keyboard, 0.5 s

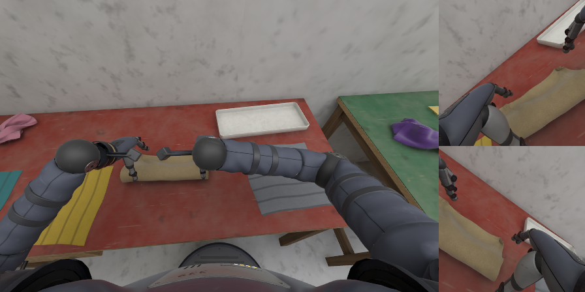R -54 505 307, -6 100 0, -6 0 100, 96, tips 15 -12 123, 23 106 124, 6 106 125, -10 40 66, -21 39 60. L -262 505 299, 6 100 0, -1 0 -100, 96, tips 15 12 123, 23 -101 126, 6 -106 125, -10 -40 66, -21 -39 60. Base. Head 0 54. Camera 1407, 0 81 58, 100 0 0

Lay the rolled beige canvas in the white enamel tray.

R> a38 f28 s2 e1 L> a28 f29 w2 q2
